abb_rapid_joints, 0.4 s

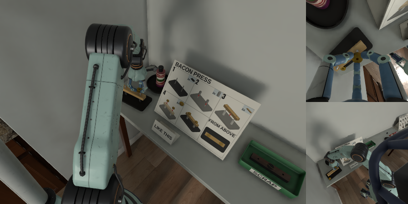R joints -19 37 85 -4 51 -169, 527 181 111, 0 -1 -100, -99 -16 0, 22, tips 0 -18 145, 17 10 145, -17 10 146. Torso joints 283. Base. Camera -71 -189 811, 59 29 -76, 43 -90 -1
MoveAbsJ [-18.7,37.1,85.3,-3.5,50.7,-168.6], vmax, fine, tool0;
g_MoveTo 22.3;
Set_thumb [0.0,-18.1,145.4];
Set_index [16.6,10.1,145.5];
Set_middle [-17.3,9.8,145.8];
Set_torso [283.4];
Set_base [0.0,0.0,0.0];

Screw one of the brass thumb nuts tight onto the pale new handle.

MoveAbsJ [-18.5,38.0,85.4,-3.6,49.6,-168.7], vmax, fine, tool0;
g_MoveTo 7.3;
Set_thumb [0.0,-9.3,141.4];
Set_index [5.2,3.6,139.6];
Set_middle [-5.2,3.2,139.5];
Set_base [-0.1,0.2,0.0];
